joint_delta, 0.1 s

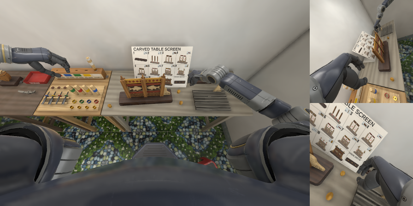R joints 63 69 -98 96 47 -52 43, 541 -241 156, 1 9 -100, 100 4 2, 9, tips 15 36 123, 23 60 125, 6 60 124, -10 40 65, -21 39 59. L joints 79 72 -52 75 107 -98 -59, 442 422 357, 12 -17 -98, -55 81 -21, 30, tips 15 -25 124, 24 -69 125, 6 -70 126, -10 -40 66, -22 -39 60. Torso joints 645. Base. Head 0 62. Camera 98 1 707, 47 0 -88, 0 -100 0

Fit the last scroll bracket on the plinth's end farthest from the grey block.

R518527484464500506452491t501503499i499498499m500498499r500500499l500500499 L500499499500499501499501t500500500i500499500m500500500r500500500l500500500 B500500500
